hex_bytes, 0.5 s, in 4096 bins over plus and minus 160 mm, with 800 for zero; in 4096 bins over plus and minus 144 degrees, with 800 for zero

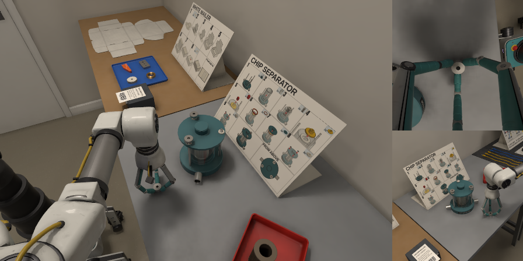R -135 690 411, 0 100 0, -93 0 37, 22, tips 0 -16 198, 15 9 199, -16 9 199. Base. Camera 705, -1 72 70, 100 1 0

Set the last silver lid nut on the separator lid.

8037FB6CA800800800F628007FD80E80D80D80C7F380D80D800800800
